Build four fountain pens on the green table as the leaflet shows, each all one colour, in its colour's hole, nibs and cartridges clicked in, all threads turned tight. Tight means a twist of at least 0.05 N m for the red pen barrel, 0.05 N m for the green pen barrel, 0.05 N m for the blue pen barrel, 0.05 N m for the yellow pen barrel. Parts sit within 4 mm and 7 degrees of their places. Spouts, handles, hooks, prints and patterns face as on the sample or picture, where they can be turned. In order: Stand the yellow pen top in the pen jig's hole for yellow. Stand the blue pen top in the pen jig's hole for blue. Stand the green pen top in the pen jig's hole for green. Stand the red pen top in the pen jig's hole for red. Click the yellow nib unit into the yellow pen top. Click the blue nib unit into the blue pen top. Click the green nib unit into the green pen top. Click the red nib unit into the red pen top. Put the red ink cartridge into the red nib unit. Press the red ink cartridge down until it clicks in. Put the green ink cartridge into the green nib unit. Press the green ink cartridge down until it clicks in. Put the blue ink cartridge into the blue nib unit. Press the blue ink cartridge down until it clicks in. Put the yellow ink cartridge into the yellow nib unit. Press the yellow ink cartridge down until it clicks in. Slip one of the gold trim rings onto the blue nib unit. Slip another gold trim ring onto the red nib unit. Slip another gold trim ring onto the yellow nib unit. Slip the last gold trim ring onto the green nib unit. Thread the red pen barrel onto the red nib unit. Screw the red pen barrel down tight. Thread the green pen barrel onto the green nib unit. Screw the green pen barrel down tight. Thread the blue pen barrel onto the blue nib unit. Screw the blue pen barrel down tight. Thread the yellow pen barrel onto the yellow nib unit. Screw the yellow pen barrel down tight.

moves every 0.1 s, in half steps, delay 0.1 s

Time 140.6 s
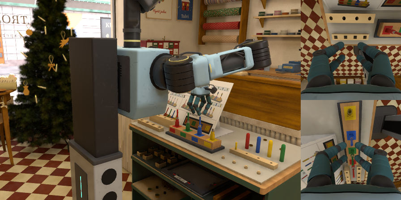C514 R560585538500600501414500449011t519485629i519513628m481513628r481487628e588517467 L505578595500600499561499421030t518523631i519477631m481477631r481523631e429524604

R598496440498594500500t500495502m500507503e518494422
R616500428498610502500i500505502r500495502e516496409
R624502417498620502500
R622502415500620500500
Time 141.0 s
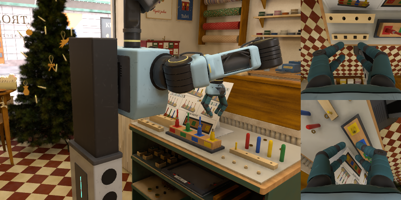C514 R578585527499600500400499506022t519480631i519519631m481519631r481481631e590516453 L505578595500600499561499421030t518523631i519477631m481477631r481523631e429525604

R609510421500606498500
R589526432498588498500
R564554451498564500500
R541576470498542500500
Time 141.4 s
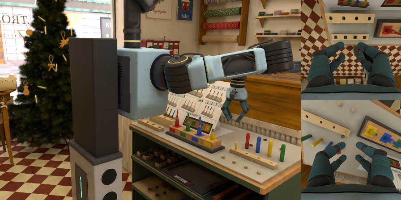C514 R594588516499600501418499558023t519480631i519519631m481519631r481481631e591519440 L505578595500600499561499421030t518523631i519477631m481477631r481523631e429525604

R521594483
R507600493500508498500
R499592496
R496576497e504522517
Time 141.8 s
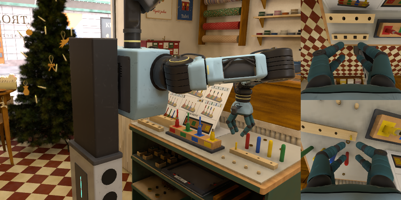C514 R597605514499600500424500565023t519480631i519519631m481519631r481481631e592525441 L505578595500600499561499421030t518523631i519477631m481477631r481523631e429525604

R498554498e502514514
R498536498
R498522498
R498514500
